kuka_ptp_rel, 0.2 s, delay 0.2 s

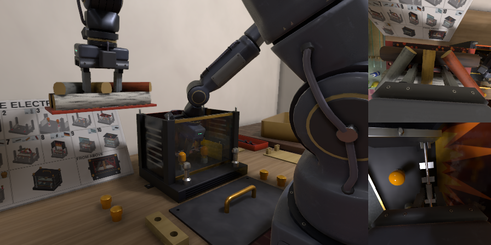R joints -31 62 -7 80 -38 34 -34, 580 29 72, 34 -1 -94, 94 -1 34, 24. L joints 9 24 6 81 -24 64 3, 544 313 279, 20 0 -98, -1 -100 0, 59. Torso joints 489. Base. Camera -1 492 311, 77 -62 -18, -63 -78 -1

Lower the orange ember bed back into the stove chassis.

R: PTP_REL {A1 -0.04, A2 -0.82, A3 0.29, A4 0.08, A5 0.19, A6 0.76, A7 -0.38}
R: GRIP(30.4)
L: GRIP(49.4)
